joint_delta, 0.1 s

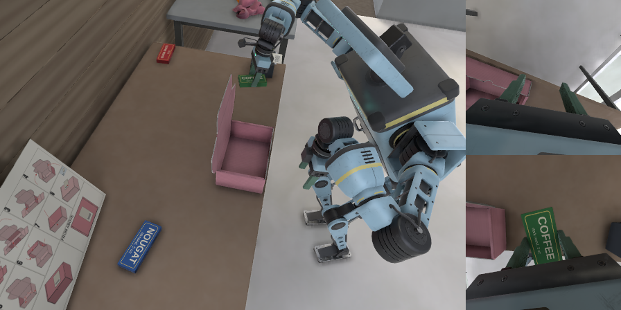R joints 152 54 -103 117 -81 87 63, 492 -252 951, 20 -1 -98, -3 -100 0, 55. L joints 129 55 -75 133 -84 99 -109, 409 215 930, 17 -2 -99, 12 99 1, 70. Torso joints 301. Base. Camera 775 793 1762, -14 -63 -77, -99 14 6

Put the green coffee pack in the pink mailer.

R506431524508528506602499 B500500500
